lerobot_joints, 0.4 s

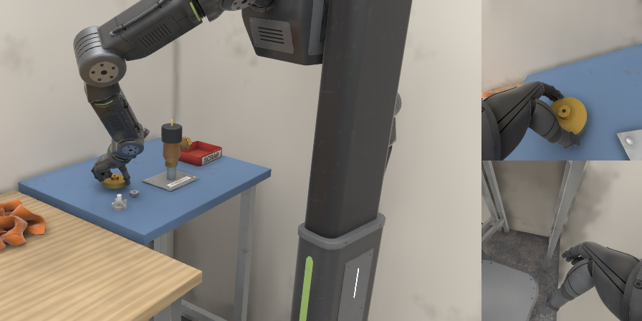R joints -19 10 -4 30 -31 29 59, 107 -242 635, -7 36 -93, 98 -15 -13, 81, tips 13 -10 103, 18 89 104, 3 90 105, -11 90 102, -24 88 86. L joints 50 43 -111 81 -11 -38 151, 491 231 843, 19 -35 -92, -88 -48 0, 68, tips 12 0 104, 20 -81 105, 5 -81 105, -9 -35 47, -19 -35 43. Torso joints 931. Base. Camera -701 929 1402, 67 -66 -34, -69 -72 6
{"right_j1.pos": -19.4, "right_j2.pos": 10.3, "right_j3.pos": -3.9, "right_j4.pos": 29.9, "right_j5.pos": -31.3, "right_j6.pos": 28.8, "right_j7.pos": 58.9, "right_grip.pos": 100, "right_thumb_x.pos": 12.6, "right_thumb_y.pos": -10.4, "right_thumb_z.pos": 103.3, "right_index_x.pos": 17.7, "right_index_y.pos": 89.0, "right_index_z.pos": 104.3, "right_middle_x.pos": 3.3, "right_middle_y.pos": 89.6, "right_middle_z.pos": 105.3, "right_ring_x.pos": -10.5, "right_ring_y.pos": 89.9, "right_ring_z.pos": 102.2, "right_little_x.pos": -23.6, "right_little_y.pos": 87.9, "right_little_z.pos": 85.7, "left_j1.pos": 50.3, "left_j2.pos": 42.9, "left_j3.pos": -111.0, "left_j4.pos": 80.6, "left_j5.pos": -11.1, "left_j6.pos": -38.3, "left_j7.pos": 150.6, "left_grip.pos": 85, "left_thumb_x.pos": 11.9, "left_thumb_y.pos": 0.0, "left_thumb_z.pos": 104.5, "left_index_x.pos": 19.8, "left_index_y.pos": -80.7, "left_index_z.pos": 105.4, "left_middle_x.pos": 5.3, "left_middle_y.pos": -80.8, "left_middle_z.pos": 105.4, "left_ring_x.pos": -8.8, "left_ring_y.pos": -35.1, "left_ring_z.pos": 47.3, "left_little_x.pos": -18.8, "left_little_y.pos": -35.4, "left_little_z.pos": 42.7, "t1.pos": 931.2, "forward.pos": 0.0, "left.pos": 0.0, "turn_left.pos": 0.0}

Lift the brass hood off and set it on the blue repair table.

{"right_j1.pos": -19.4, "right_j2.pos": 10.3, "right_j3.pos": -3.9, "right_j4.pos": 30.0, "right_j5.pos": -31.3, "right_j6.pos": 28.8, "right_j7.pos": 59.0, "right_grip.pos": 100, "right_thumb_x.pos": 12.5, "right_thumb_y.pos": -10.3, "right_thumb_z.pos": 103.3, "right_index_x.pos": 17.8, "right_index_y.pos": 89.0, "right_index_z.pos": 104.3, "right_middle_x.pos": 3.3, "right_middle_y.pos": 89.6, "right_middle_z.pos": 105.3, "right_ring_x.pos": -10.6, "right_ring_y.pos": 89.9, "right_ring_z.pos": 102.2, "right_little_x.pos": -23.6, "right_little_y.pos": 87.8, "right_little_z.pos": 85.8, "left_j1.pos": 48.9, "left_j2.pos": 41.5, "left_j3.pos": -110.3, "left_j4.pos": 78.1, "left_j5.pos": -11.8, "left_j6.pos": -37.9, "left_j7.pos": 151.5, "left_grip.pos": 66, "left_thumb_x.pos": 12.5, "left_thumb_y.pos": -14.9, "left_thumb_z.pos": 104.7, "left_index_x.pos": 19.5, "left_index_y.pos": -73.4, "left_index_z.pos": 106.2, "left_middle_x.pos": 5.5, "left_middle_y.pos": -73.8, "left_middle_z.pos": 105.4, "left_ring_x.pos": -8.4, "left_ring_y.pos": -34.8, "left_ring_z.pos": 47.5, "left_little_x.pos": -17.9, "left_little_y.pos": -35.0, "left_little_z.pos": 43.1, "t1.pos": 931.1, "forward.pos": -0.1, "left.pos": 0.0, "turn_left.pos": 0.0}
